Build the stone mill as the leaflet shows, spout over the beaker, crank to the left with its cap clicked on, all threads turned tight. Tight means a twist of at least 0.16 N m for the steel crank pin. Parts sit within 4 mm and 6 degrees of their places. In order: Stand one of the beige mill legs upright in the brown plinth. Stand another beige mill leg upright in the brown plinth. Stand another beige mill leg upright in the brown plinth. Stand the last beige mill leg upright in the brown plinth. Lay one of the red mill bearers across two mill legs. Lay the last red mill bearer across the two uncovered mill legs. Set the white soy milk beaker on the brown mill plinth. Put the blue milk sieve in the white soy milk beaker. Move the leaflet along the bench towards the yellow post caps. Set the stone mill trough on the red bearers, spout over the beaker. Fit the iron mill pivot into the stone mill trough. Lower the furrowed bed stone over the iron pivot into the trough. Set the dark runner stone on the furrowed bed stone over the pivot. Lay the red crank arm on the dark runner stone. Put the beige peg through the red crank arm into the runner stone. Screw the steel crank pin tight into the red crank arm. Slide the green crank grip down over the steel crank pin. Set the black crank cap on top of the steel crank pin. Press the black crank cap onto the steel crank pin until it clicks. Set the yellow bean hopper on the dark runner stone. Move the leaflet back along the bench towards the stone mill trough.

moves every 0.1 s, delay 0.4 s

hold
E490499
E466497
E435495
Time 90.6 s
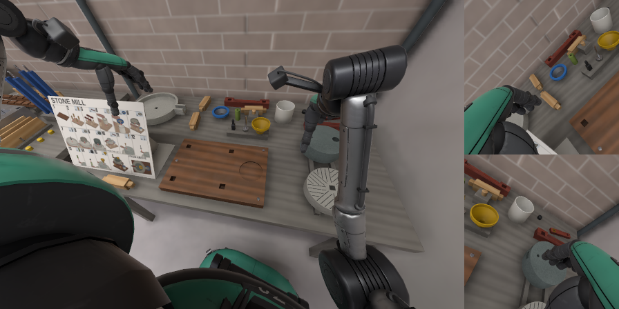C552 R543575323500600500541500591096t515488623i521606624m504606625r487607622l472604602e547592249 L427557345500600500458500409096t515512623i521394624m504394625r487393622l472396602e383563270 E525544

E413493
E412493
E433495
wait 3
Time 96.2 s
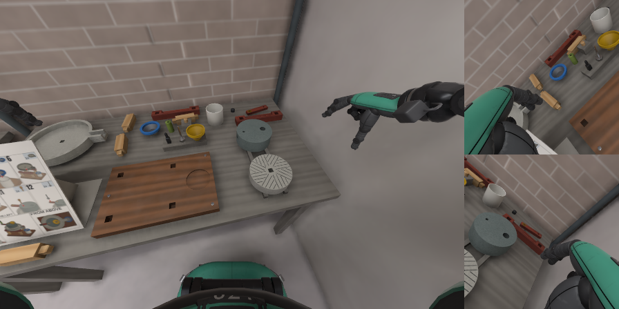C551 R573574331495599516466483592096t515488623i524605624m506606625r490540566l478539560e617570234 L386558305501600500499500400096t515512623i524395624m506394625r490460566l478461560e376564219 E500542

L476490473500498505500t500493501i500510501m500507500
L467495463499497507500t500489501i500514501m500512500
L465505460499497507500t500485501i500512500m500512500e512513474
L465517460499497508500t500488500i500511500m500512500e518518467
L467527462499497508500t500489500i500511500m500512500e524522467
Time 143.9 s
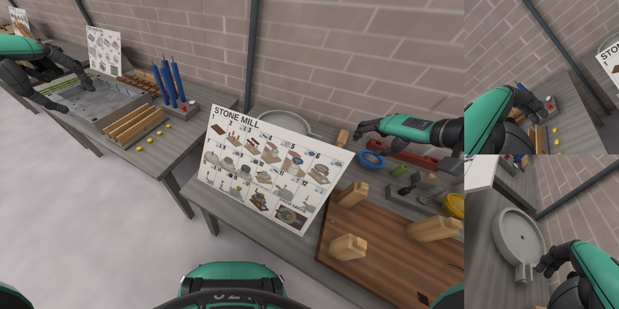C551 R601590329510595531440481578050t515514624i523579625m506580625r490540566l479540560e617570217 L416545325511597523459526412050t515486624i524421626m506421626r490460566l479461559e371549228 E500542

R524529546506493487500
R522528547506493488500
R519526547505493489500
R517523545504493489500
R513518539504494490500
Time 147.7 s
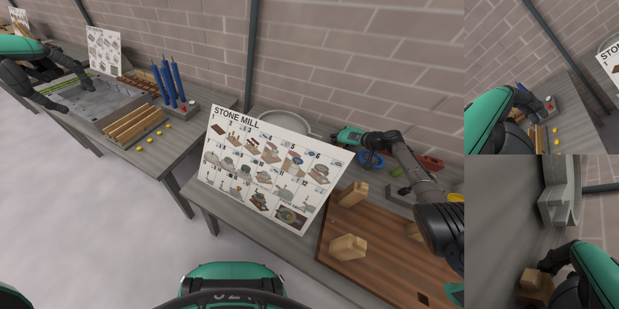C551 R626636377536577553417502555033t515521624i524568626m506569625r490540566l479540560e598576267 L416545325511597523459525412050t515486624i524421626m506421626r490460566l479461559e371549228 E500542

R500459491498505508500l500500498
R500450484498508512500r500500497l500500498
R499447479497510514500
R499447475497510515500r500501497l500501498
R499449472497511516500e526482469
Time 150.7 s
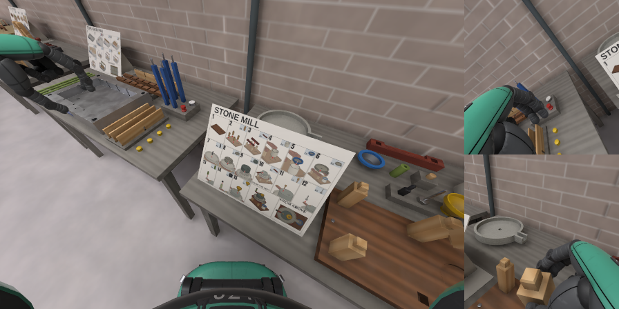C551 R617579264450581530526481595030t515523624i524567625m506568625r490543556l478542551e580590186 L416545325511597523459525412050t515486624i524421626m506421626r490460566l479461559e371549228 E500542

R499534478497507511500
R499524486498505507500
R500512494
hold
hold
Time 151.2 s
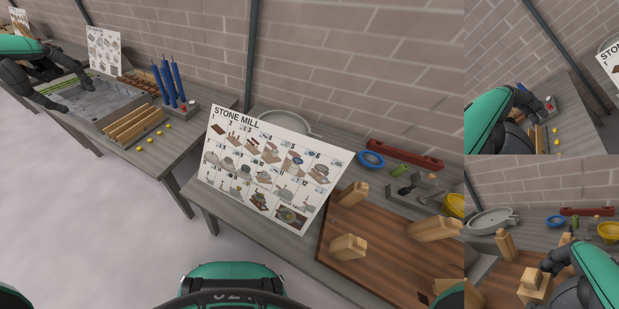C551 R616599243435566537547497588030t515523624i522568625m505567625r490543556l478542551e561591181 L416545325511597523459525412050t515486624i524421626m506421626r490460566l479461559e371549228 E500542

hold
hold
R500502500499499500500
R500504501499498500500
R500505501499498500500
R500506501499498499500t503541482
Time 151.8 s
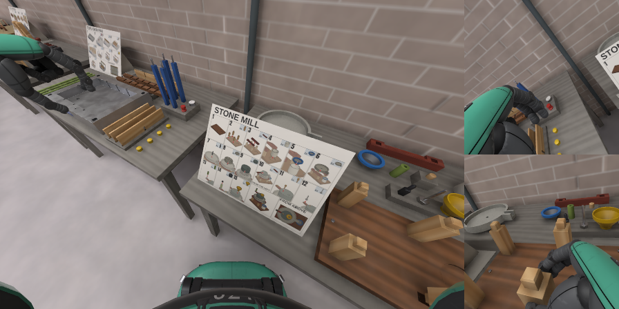C551 R616604241434564538550500587029t516523624i522568625m505567625r490543556l478542551e558591181 L416545325511597523459525412050t515486624i524421626m506421626r490460566l479461559e371549228 E500542

R500506501
R500506501
R500505501
R500506500
R500506500
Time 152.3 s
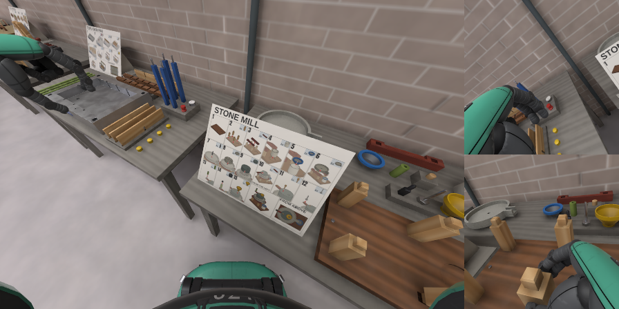C551 R615607241433565535547501588029t515523624i522568625m505567625r490543556l478542551e559591181 L416545325511597523459525412050t515486624i524421626m506421626r490460566l479461559e371549228 E500542

R500506500
R500506500
R500506500
R500506500
R500505500
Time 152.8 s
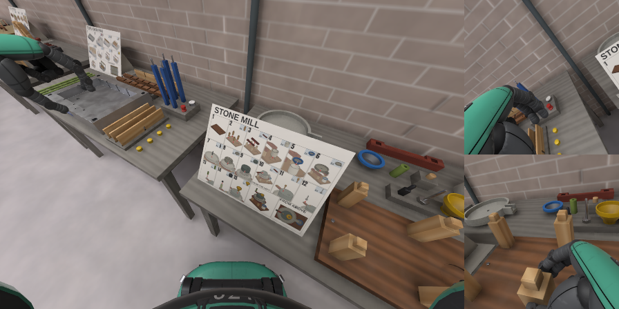C551 R615609241433565535547501588029t515523624i522568625m505567625r490543556l478542551e559592181 L416545325511597523459525412050t515486624i524421626m506421626r490460566l479461559e371549228 E500542

R500504500
hold
hold
hold
R500500500
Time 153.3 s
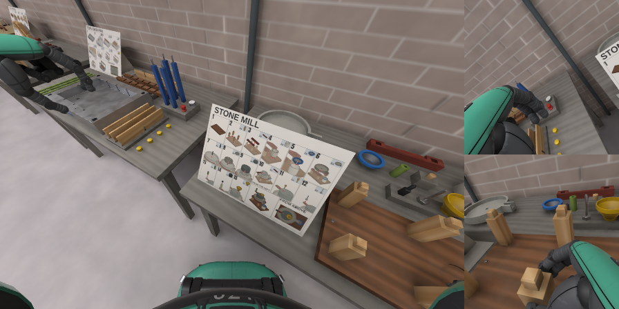C551 R615612241433565535547501588029t515523624i522568625m505567625r490543556l478542551e559592182 L416545325511597523459525412050t515486624i524421626m506421626r490460566l479461559e371549228 E500542

hold
hold
hold
R500500500t502541483i499479493
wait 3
Rt502537486i498481494m500482493
R500501500t500518496i499491498m500491498
Rt500499500i500501500m499500500
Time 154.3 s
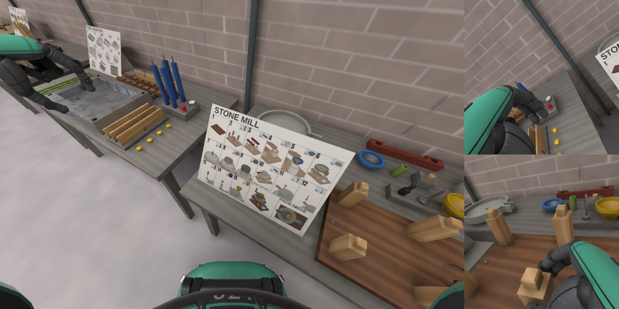C551 R615612241433565535547501588029t515523624i523568625m505568625r490543556l478542551e559592182 L416545325511597523459526412050t515486624i524421626m506421626r490460566l479461559e371549228 E500542

Rt500499500m500501500
Rt500499500i500502500m500502500
R502499499t500499500i500502500
R508494496t500497500i500504500m500503500
R516489491t500491500i500509500m500509500r500498504l501498502
R522486488t500491500i500511500m500511500l501498503
R522486488t500494500i500507500r500498507l501498505
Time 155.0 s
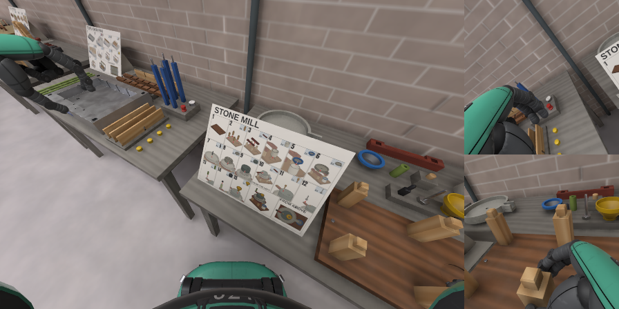C551 R615613241433565535547501588035t515520624i523570625m505570626r490543556l478542551e559592182 L416545325511597523459525412050t515486624i524421626m506421626r490460566l479461559e371549228 E500542

R514491492m501504500r500500504
R505496497r500500503
Rr500500502l500500502
Rt500501500
R500500500r500500502l500500502
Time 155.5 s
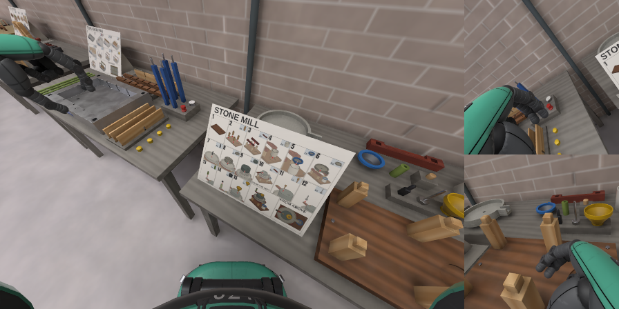C551 R624607237433565535547501588054t515512624i523581625m505581626r490541561l479539555e566590180 L416545325511597523459526412050t515486624i524421626m506421626r490460566l479461559e371549228 E500542

Rr500500502l500500502 B499498499
Ri501500500 B498494497
Rr500499501 B496486493
B493478489
B490471485
